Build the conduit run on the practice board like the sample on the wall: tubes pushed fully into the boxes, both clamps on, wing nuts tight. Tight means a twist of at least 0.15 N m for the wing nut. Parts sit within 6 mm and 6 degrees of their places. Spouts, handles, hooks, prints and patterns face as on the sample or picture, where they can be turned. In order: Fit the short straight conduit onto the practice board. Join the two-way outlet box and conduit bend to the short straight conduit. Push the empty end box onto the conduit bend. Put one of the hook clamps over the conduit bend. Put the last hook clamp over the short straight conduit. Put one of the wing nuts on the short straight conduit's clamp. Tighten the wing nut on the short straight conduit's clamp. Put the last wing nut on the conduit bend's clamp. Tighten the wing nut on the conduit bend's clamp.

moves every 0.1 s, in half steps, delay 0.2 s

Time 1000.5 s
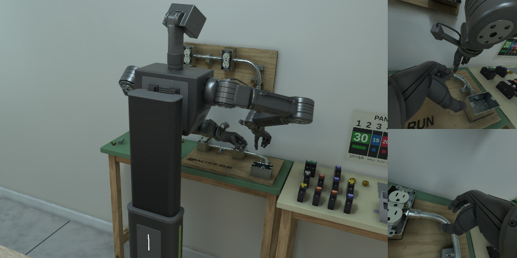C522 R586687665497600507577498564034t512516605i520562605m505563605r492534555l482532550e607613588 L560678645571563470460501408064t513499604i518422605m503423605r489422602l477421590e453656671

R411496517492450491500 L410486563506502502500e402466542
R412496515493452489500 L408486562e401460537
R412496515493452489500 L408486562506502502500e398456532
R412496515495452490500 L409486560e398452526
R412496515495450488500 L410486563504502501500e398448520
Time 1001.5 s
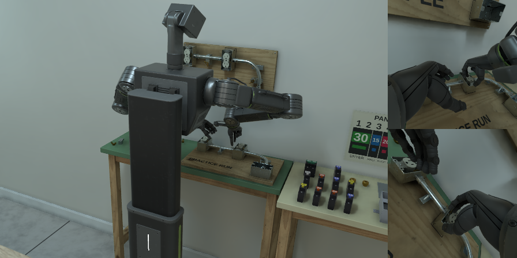C522 R552685672510599500519498598034t512516605i520562605m505563605r492534555l482532550e601616608 L524673671569566472458506409064t513499604i518422605m503423605r489422602l477421590e412640684

R412496513500450487500 L411486561506502500500
R412496513502450488500 L411486561
R414496514502450488500 L411486561504500501500
R415496512503452489500 L411486561504500501500
R415496512503452489500e457492558 L413486562506502502500
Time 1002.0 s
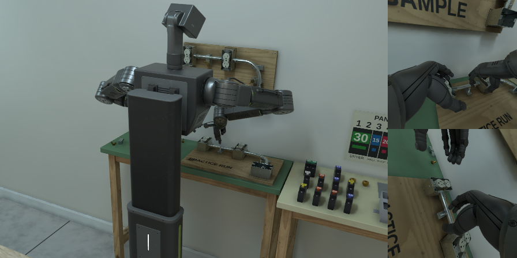C522 R534684676519598504484499599034t512516605i520562605m505563605r492534555l482532550e595615621 L506670684569567474457509410064t513499604i518422605m503423605r489422602l477421590e393627682

R415496512505452489500e456490558 L413486562
R417498513505450489500e452488557 L413484562506502502500
R417498513507450492500e453486553 L413486562
R417496511507450492500e452488548 L416486556504500501500
R417496511509452492500e448488547 L426488551504500501500
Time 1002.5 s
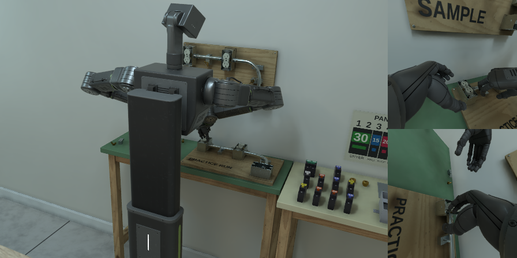C522 R517684679524596514452499588034t512516605i520562605m505563605r492534555l482532550e586615633 L488668697568569475456511411064t513499604i518422605m503423605r489422602l477421590e380614675

R417496511509452490500 L439488542
R417496511509452492500 L455490530504500499500
R417496511509450492500e449494537 L471494519
R419496511511450493500e454508528 L485498508502500501500
R419496511512450495500
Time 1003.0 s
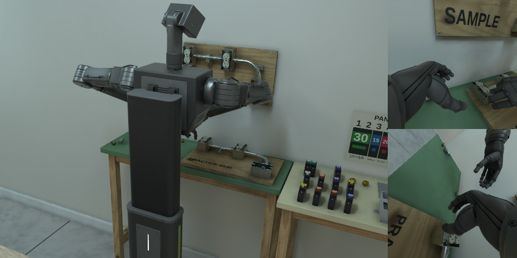C522 R500683683524593527425500566034t512516605i520562605m505563605r492534555l482532550e576612643 L474665708568570477456513411064t513499604i518422605m503423605r489422602l477421590e374605669

R420496509512452495500
R419496511512452495500
R419496511512452495500
R424498511511454497500
R435498508511460499500
